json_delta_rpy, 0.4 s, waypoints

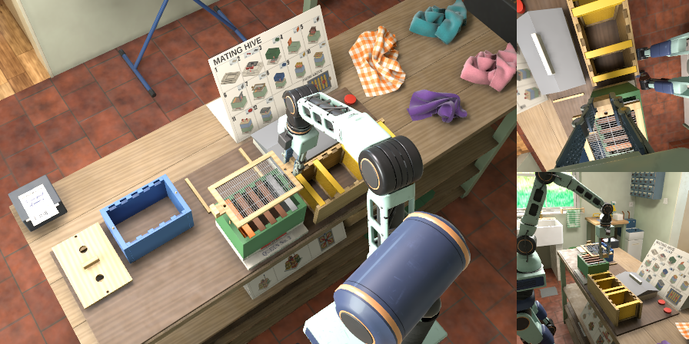R 463 -60 1073, 1 2 -100, -100 -1 -1, 31. Base. Camera -152 502 2403, 42 -30 -86, -56 -83 2

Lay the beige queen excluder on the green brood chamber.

{"arm": {"position": {"x": -24.5, "y": -0.7, "z": -29.1}, "rotation": {"roll": 0.3, "pitch": 0.5, "yaw": 0.0}, "grip": 0.00}}
